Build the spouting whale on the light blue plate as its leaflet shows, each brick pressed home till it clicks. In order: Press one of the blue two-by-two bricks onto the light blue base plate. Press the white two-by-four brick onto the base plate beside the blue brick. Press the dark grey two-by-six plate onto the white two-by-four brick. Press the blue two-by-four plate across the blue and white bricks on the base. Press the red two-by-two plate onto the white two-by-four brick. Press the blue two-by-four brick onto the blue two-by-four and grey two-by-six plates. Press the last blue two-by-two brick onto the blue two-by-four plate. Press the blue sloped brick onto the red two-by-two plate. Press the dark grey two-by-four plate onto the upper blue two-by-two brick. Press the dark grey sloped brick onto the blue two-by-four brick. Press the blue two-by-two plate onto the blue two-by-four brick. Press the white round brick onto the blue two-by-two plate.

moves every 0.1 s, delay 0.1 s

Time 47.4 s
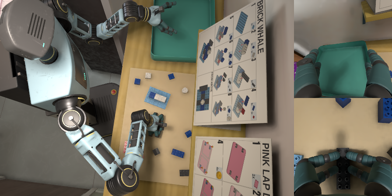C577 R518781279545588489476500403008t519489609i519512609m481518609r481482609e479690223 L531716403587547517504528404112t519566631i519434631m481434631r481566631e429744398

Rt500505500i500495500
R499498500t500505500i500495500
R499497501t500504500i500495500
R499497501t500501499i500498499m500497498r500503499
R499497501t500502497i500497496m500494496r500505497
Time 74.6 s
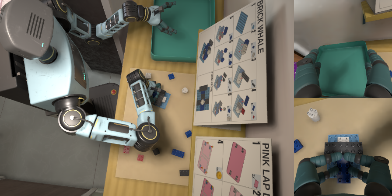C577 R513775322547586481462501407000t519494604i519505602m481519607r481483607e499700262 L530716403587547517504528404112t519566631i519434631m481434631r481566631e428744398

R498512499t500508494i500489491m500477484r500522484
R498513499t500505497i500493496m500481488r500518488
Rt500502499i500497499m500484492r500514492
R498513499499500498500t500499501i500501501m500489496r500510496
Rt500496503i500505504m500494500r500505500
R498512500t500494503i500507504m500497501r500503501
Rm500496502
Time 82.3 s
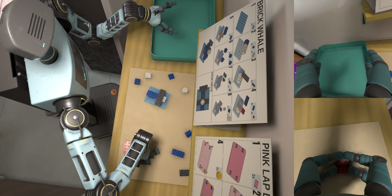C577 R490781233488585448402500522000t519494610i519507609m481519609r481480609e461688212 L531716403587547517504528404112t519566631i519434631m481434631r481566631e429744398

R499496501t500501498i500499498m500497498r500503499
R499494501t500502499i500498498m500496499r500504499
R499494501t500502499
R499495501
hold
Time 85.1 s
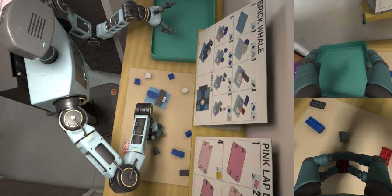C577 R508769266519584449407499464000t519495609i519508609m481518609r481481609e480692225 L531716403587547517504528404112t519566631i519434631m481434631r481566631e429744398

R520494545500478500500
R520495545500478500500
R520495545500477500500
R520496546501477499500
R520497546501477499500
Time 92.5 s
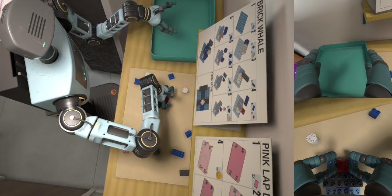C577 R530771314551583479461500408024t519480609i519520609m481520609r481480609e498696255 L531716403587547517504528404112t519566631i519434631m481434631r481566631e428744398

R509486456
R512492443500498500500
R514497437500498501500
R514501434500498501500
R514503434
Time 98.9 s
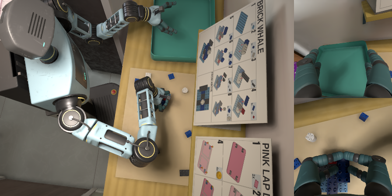C577 R523764312549585480463500407000t519494608i519507609m481518609r481482610e497692250 L531716403587547517504528404112t519566631i519434631m481434631r481566631e428744398

R491505522
R494505515
R497505508
R498503503
hold
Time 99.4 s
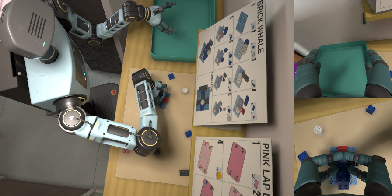C577 R521766318549585480462500407000t519494608i519507609m481518609r481482610e499695257 L531716403587547517504528404112t519566631i519434631m481434631r481566631e428744398

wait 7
R499500499
hold
hold
Rt500501500
hold
hold
R499501500
R498503501500500501500
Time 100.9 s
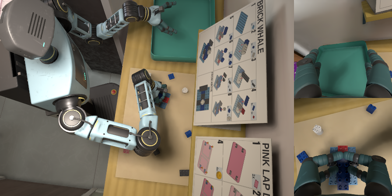C577 R521766318549585480462500407000t519494609i519507609m481518609r481482610e499695257 L531716403587547517504528404112t519566631i519434631m481434631r481566631e428744398

R498504501
R498504500
R499503500
R499502500
hold
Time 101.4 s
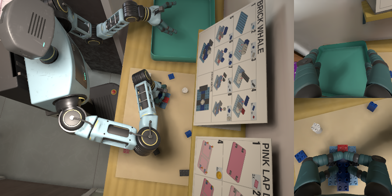C577 R520768318548585480462500407000t519494609i519507609m481518609r481482610e499696257 L531716403587547517504528404112t519566631i519434631m481434631r481566631e428744398

hold
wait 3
R499498500
R499496500
hold
R499498500500501500500
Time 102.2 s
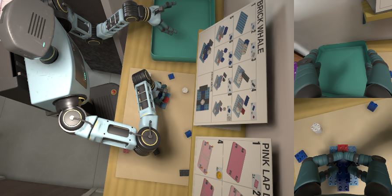C577 R520768318548585480462500407000t519494609i519507609m481518609r481482610e499696257 L531716403587547517504528404112t519566631i519434631m481434631r481566631e428744398

R499500500t500501499
R499502500
R499502500
R499502500
hold
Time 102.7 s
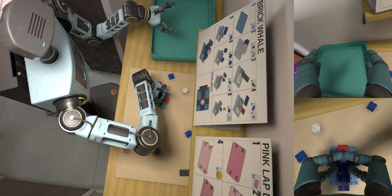C577 R520768318548585480462500408000t519494609i519507609m481518609r481482610e499696257 L531716403587547517504528404112t519566631i519434631m481434631r481566631e428744398

hold
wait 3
R499502500
R499505500
R499508500
R499509499
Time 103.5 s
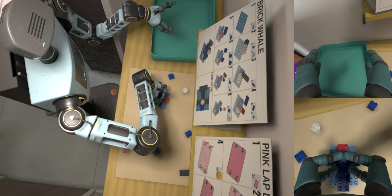C577 R520769318548585480462500408000t519494609i519507609m481518609r481482609e499697258 L531716403587547517504528404112t519566631i519434631m481434631r481566631e428744398

R499511499
R500511499
R499511499
R499511500
Rm500496500
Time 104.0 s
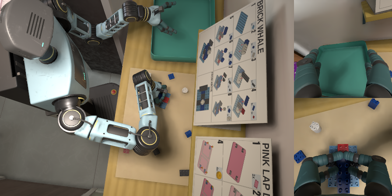C577 R521770318548586480462500408000t519494609i519507609m481519608r481482608e499697258 L530716403587547517504528404112t519566631i519434631m481434631r481566631e428744398

R498511499
R498511499
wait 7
R498507499
R498503499t500500499i500499499
R498500499t500496500i500503499m500497501r500502501
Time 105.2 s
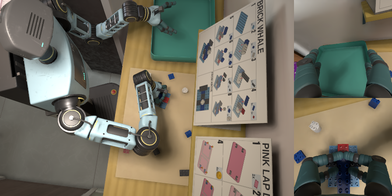C577 R521770318547586481462500408000t519494609i519507609m481519607r481482607e499697257 L530716403587547517504528404112t519566631i519434631m481434631r481566631e429744398

R498498500t500490500i500509500m500500501r500499501
R499497500t500486501i500513501m500501501r500498501
R499496500m500502501r500497501
R498493500
R496490502500499499500t500499500
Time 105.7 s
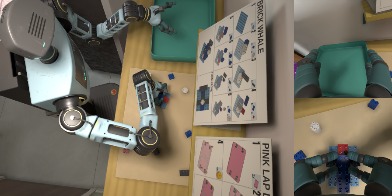C577 R521769318548586480462500408020t519481609i519518609m481519608r481481609e499697258 L531716403587547517504528404112t519566631i519434631m481434631r481566631e429744398

R490486507500498499500
R482484514500496499500e504494512
R470486524499494500500
R461492532499492500500
R455500537500490500500
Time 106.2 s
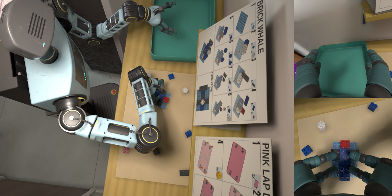C577 R513763324549585482467500406024t519480609i519520610m481520609r481479609e501695264 L531716403587547517504528404112t519566631i519434631m481434631r481566631e428744398

R454508538500490500500
R458514534500491500500e498513542
R465517528500492500500e498505540
R474519520501494500500e497503531
R482519514501496500500
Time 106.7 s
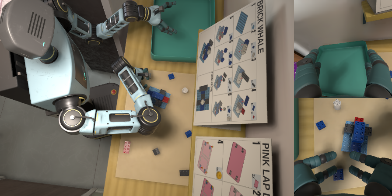C577 R497767339552585488479499402024t519480609i519520609m481520609r481479609e500700279 L531716403587547517504528404112t519566631i519434631m481434631r481566631e428744398

R489517508
R493514504
R497509502500499500500
R498506500
hold
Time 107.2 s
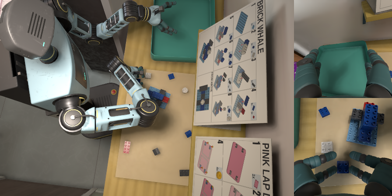C577 R492774343552585491483500402024t519480609i519520609m481520609r481479609e499702286 L531716403587547517504528404112t519566631i519434631m481434631r481566631e428744398

hold
hold
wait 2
R499502500
R499505500500501500500
R499507500
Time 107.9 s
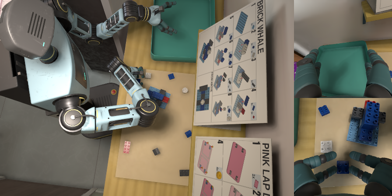C577 R492776343552585491483500401024t519480609i519520609m481520609r481479609e499703286 L531716403587547517504528404112t519566631i519434631m481434631r481566631e428744398

R499506500
R499504500
R499502500501500500500t500505500i500495500m500495500r500505500
R499502499
Rt500505500i500495500m500495500r500505500
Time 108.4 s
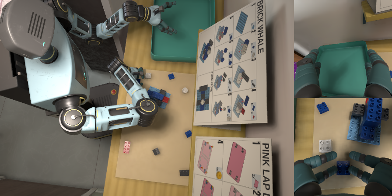C577 R492778343552585491482500402018t519483609i519518609m481518609r481482609e498704286 L531716403587547517504528404112t519566631i519434631m481434631r481566631e428744398

Rt500505500i500495500m500499500r500505500
Rt500505500i500495500m500500499r500501500
R500501499t500505500i500495500
R500500499t500505500i500495500r500500499
R499499499t500505500i500495500
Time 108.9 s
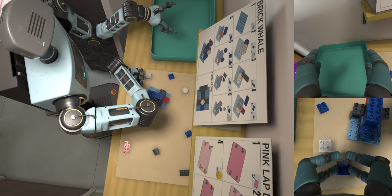C577 R492778343552585491482500402004t519491609i519511609m481518609r481482609e498704286 L531716403587547517504528404112t519566631i519434631m481434631r481566631e428744398

Rt500505500i500495500
R499498499i500495500
Rt500504497i500494496m500493497r500507497
R500497500t500505495i500491493m500490495r500511494
R500496500t500502498i500497497m500495499r500506498
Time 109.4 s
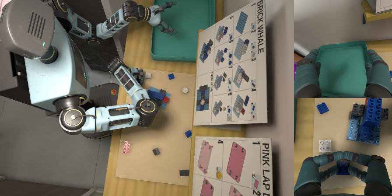C577 R492777343552585491482500402000t519495609i519506609m481518609r481482609e498704286 L531716403587547517504528404112t519566631i519434631m481434631r481566631e428744398

R499494500t500501499i500499498m500496498r500504498
R499494499t500500499m500496498
R499495499t500500499
hold
Ri500499499
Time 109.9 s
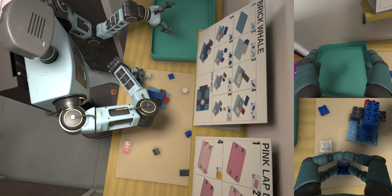C577 R492775343552585491482500402000t519494608i519507608m481518610r481482610e499703286 L531716403587547517504528404112t519566631i519434631m481434631r481566631e428744398

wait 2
R500496499
R502492497500501500500
R506486491500503500500
R512482485500505500500i500498499
R519479477500507500500
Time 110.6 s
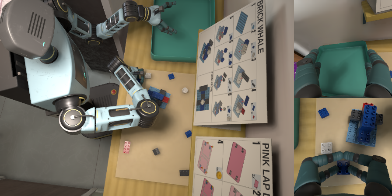C577 R493772341552585490480500402000t519494608i519507609m481518610r481482610e500701282 L531716403587547517504528404112t519566631i519434631m481434631r481566631e428744398

R525478471500509500500
R526482468499510499500
R525487469499510499500
R521494474499509499500
R517499479500507500500t500502500i500498499
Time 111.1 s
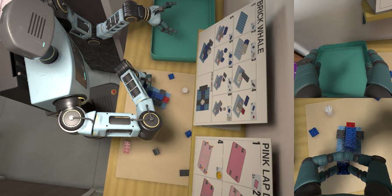C577 R504764328550585483467500406000t519494608i519507609m481518610r481482610e501695269 L531716403587547517504528404112t519566631i519434631m481434631r481566631e428744398

R512504486500505500500
R507506491
R503506496t500501499
R500504498
hold
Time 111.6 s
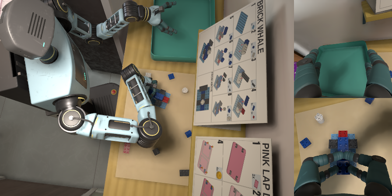C577 R508766323549585480462500408000t519494609i519507609m481518610r481482610e501695265 L531716403587547517504528404112t519566631i519434631m481434631r481566631e428744398

R499500500500501500500
hold
Ri500498499
hold
hold
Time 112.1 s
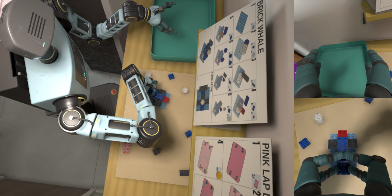C577 R508766323549585479461500408000t519494609i519507609m481518610r481482610e501695265 L531716403587547517504528404112t519566631i519434631m481434631r481566631e428744398

R500501499499500499500t500500499
R502502499499500498500
R502504499
R500504500
R499503500
R499502500t500501500
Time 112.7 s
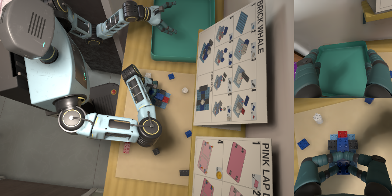C577 R509768323550584479461500408000t519494608i519507609m481518610r481482610e501696266 L531716403587547517504528404112t519566631i519434631m481434631r481566631e428744398

hold
hold
hold
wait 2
R499502500
R499505500
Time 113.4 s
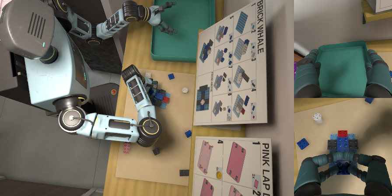C577 R509768323550584479461500408000t519494609i519507609m481518610r481482610e501696266 L531716403587547517504528404112t519566631i519434631m481434631r481566631e428744398

R499508500
R499509500t500502499
R500510499
R500511499
R499512499
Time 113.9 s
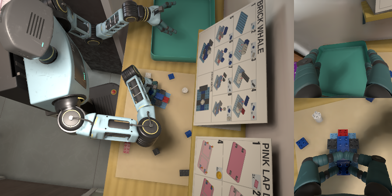C577 R509770323550584479461500408000t519494608i519507609m481519608r481483608e501697266 L530716403587547517504528404112t519566631i519434631m481434631r481566631e428744398

hold
Rt500501499
R498510500
hold
hold
hold
hold
Ri500499499
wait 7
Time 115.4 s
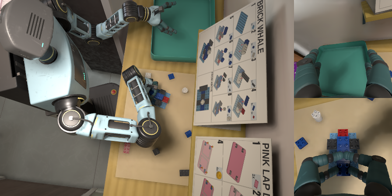C577 R509770323549585479461500408000t519494608i519507609m481519607r481483607e501697266 L530716403587547517504528404112t519566631i519434631m481434631r481566631e429744398

R498506500
R498503500t500500499
R498501499t500497500i500502499m500497501r500502501
R498499499t500490501i500509500m500499501r500499501
R499498499t500486501i500513500m500501501r500497501
R499497500m500502501r500497501
R499494499t500494500
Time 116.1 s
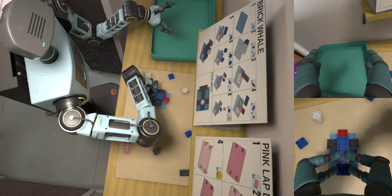C577 R509770323549584479461500408012t519486609i519514609m481519608r481482608e501697266 L531716403587547517504528404112t519566631i519434631m481434631r481566631e429744398

R500491498500501499500
R505486493500503499500
R511482487500505499500
R520482477499508498500
R527486468498510498500
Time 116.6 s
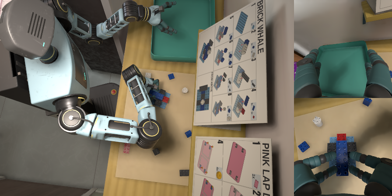C577 R512764320550584477458500409025t519480609i519520609m481520609r481480609e501693261 L531716403587547517504528404112t519566631i519434631m481434631r481566631e428744398

R534491460498513497500
R537495456498514497500
R539499454498515497500
R540502454498515497500e493492479
R540505454497515497500e494495484
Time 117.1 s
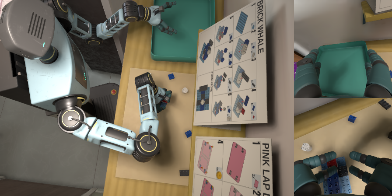C577 R527761302547581465440500420025t519480609i519520609m481520609r481480609e497689249 L531716403587547517504528404112t519566631i519434631m481434631r481566631e428744398

R539507454497516496500
R539508454497515497500
R539510455497515497500
R537512457497514497500
R534513460497513497500
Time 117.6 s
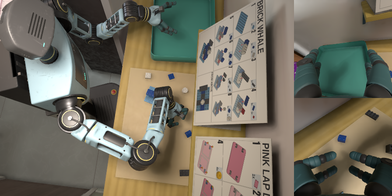C577 R545765281540578451423499436025t519480609i519520609m481520609r481480609e495690244 L531716403587547517504528404112t519566631i519434631m481434631r481566631e429744398

R530513465498512498500
R525512471498510498500
R519512478498507498500
R514511484499505498500
R509509489499504499500
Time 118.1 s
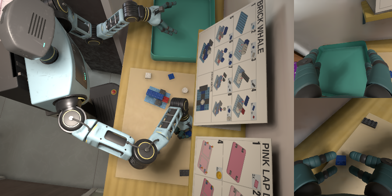C577 R557770267533575443414499449025t519480609i519520609m481520609r481480609e496692246 L531716403587547517504528404112t519566631i519434631m481434631r481566631e428744398

R505508493
R502505497
R501503499
hold
hold
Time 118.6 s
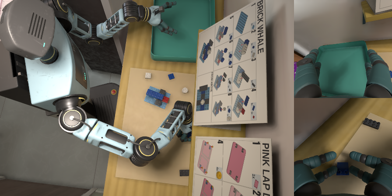C577 R560774264532575441412499452025t519480609i519520609m481520609r481480609e496694248 L531716403587547517504528404112t519566631i519434631m481434631r481566631e428744398

hold
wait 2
R498502501500501499500
R498505502
R498506502
R498505502
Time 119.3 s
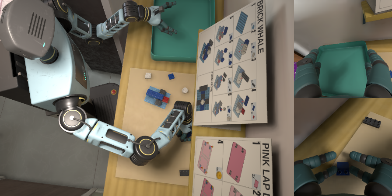C577 R560776264532574441412500453025t519480609i519520609m481520609r481480609e496695249 L531716403587547517504528404112t519566631i519434631m481434631r481566631e428744398

R499503501
R499502501t500505500i500495500m500495500r500505500
R499501500
R499501500t500505500r500505500
Rt500505500i500495500m500500499r500505500
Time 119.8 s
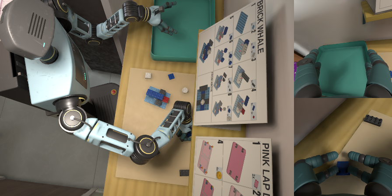C577 R560777264532574441412500453017t519484609i519517609m481518609r481482609e496696250 L531716403587547517504528404112t519566631i519434631m481434631r481566631e428744398

R499500500t500505500i500495501m500500499r500501500
Rt500505500i500495500r500500499
R499499500t500505500i500495500
Rt500505500i500495500m500499500
R499498500t500505500i500495500m500500501
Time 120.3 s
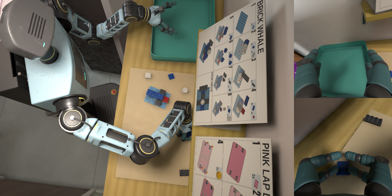C577 R560777264532574441412500453002t519492609i519510609m481519609r481482609e496696250 L531716403587547517504528404112t519566631i519434631m481434631r481566631e428744398

R499497500t500504500i500495500m500500501
Rt500501499i500498499m500497499r500503499
R498496500t500503497i500495496m500493496r500507497
R498495500t500502498i500498498m500496498r500504499
R499494500
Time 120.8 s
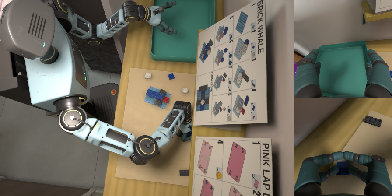C577 R559776264532574441412500453000t519494609i519507609m481519609r481482609e496695249 L531716403587547517504528404112t519566631i519434631m481434631r481566631e428744398

R499494501
R499495501
hold
hold
hold
R498496501t500501499
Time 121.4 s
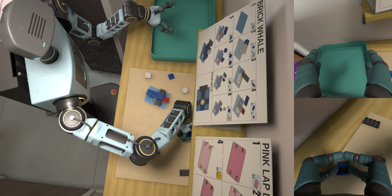C577 R560774264532574441412500453000t519494609i519507609m481519609r481482610e496695249 L531716403587547517504528404112t519566631i519434631m481434631r481566631e428744398

R496493504500498500500
R492489511500495500500
R488487519500492500500t500501499i500499499
R483485529500488500500
R478484537500485500500e502489500
